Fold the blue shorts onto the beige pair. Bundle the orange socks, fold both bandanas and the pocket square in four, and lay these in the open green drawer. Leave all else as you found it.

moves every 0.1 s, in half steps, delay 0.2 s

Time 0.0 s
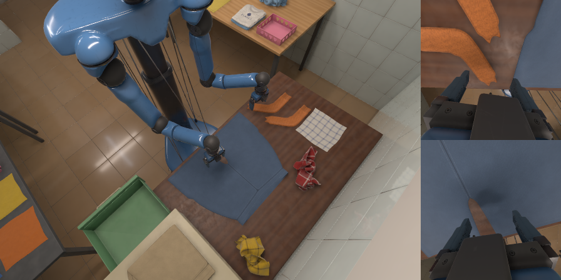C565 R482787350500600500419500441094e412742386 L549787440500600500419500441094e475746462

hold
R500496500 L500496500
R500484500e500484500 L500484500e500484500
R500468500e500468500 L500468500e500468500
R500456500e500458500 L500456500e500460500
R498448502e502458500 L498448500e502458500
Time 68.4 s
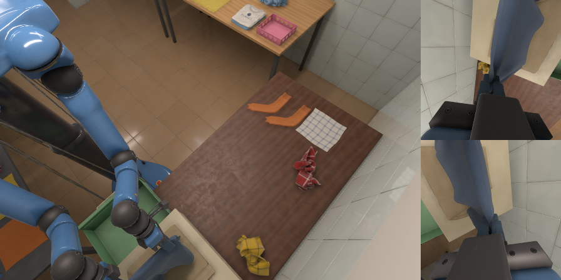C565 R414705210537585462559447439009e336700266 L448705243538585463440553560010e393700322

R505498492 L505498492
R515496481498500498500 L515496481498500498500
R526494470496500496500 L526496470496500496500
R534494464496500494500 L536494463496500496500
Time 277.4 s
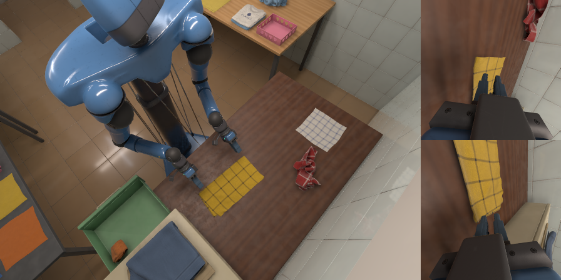C565 R463783313552567447545426450016e358749373 L516783362552567447544426449015e462751469

R500460500e500460500 L500460500e500460500
R500460500e500460500 L500460500e500460500
R500460500e500460500 L500460500e500460500
R500460500e500460500 L500460500e500460500
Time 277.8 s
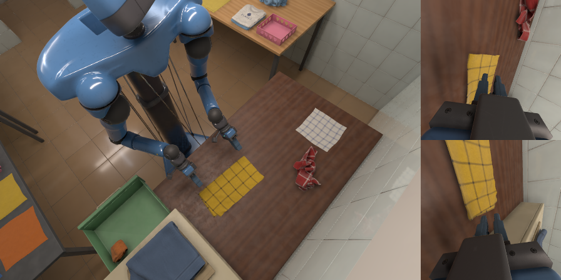C565 R463774313552567447545426450016e358740373 L516774362552567447544426449015e462742469

R500462500e500460500 L500462500e500460500
R500462500e500460500 L500462500e500460500
R500460500e500460500 L500460500e500460500
R500458500e500460500 L500458500e500460500
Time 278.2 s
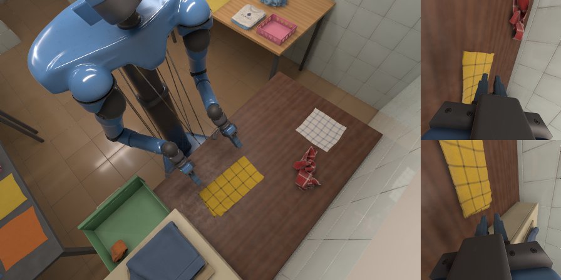C565 R463766313552567447545426450016e358731373 L516766362552567447544426449015e462733469

R500458500e500460500 L500458500e500460500
R500460500e500460500 L500460500e500460500
R500462500e500460500 L500462500e500460500
R500464500e500460500 L500464500e500460500
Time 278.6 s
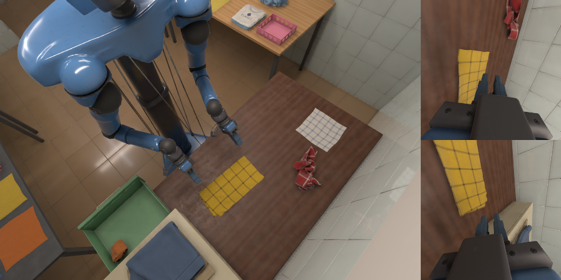C565 R463757313552567447545426450016e358722373 L516757362552567447544426449015e462724469

R500468500e498460500 L500468500e500460502
R500478500e498466500 L500478500e500466502
hold
hold
